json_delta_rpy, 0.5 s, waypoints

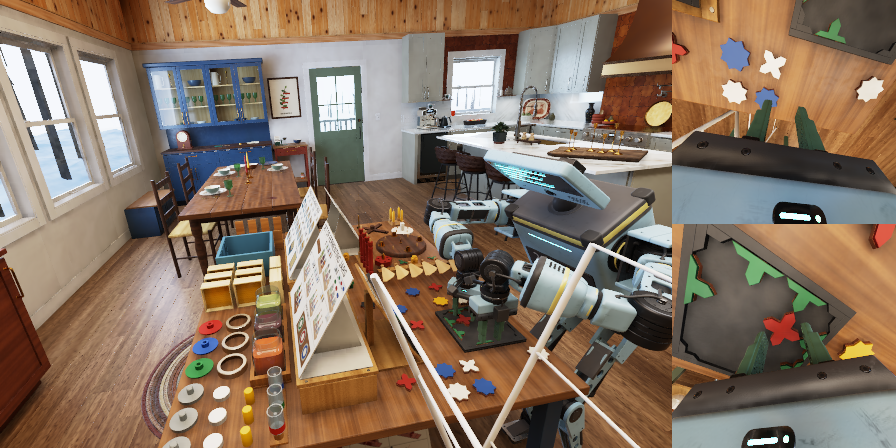R 474 -22 37, 0 -1 -100, 58 -81 1, 47. L 563 193 130, 0 1 -100, -99 13 0, 34. Base. Camera 1159 812 763, -27 -90 -35, -95 31 -6

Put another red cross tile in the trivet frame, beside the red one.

{"right": {"position": {"x": -15.0, "y": -110.8, "z": 20.0}, "rotation": {"roll": 0.1, "pitch": -0.1, "yaw": -42.3}, "grip": 0.48}, "left": {"position": {"x": -0.1, "y": -0.7, "z": 0.2}, "rotation": {"roll": -0.2, "pitch": -0.2, "yaw": 0.1}}, "base": {"forward": 0.3, "left": 0.1, "turn_left": 0.0}}
